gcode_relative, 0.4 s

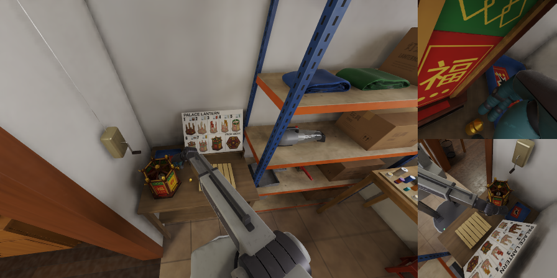R 628 342 39, 1 1 -100, 49 87 1, 27, tips 15 26 122, 24 68 123, 6 68 123, -8 31 78, -18 32 70. Base. Camera 35 166 880, 71 -5 -70, -7 -100 0

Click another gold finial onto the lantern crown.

G91 G1 X1.1 Y0.3 Z-12.9 A0.0 B0.0 C0.0 S9.8
M100 (thumb) 0.0 6.8 0.0
M100 (index) 0.0 -4.7 -1.0
M100 (middle) 0.0 -7.1 0.1
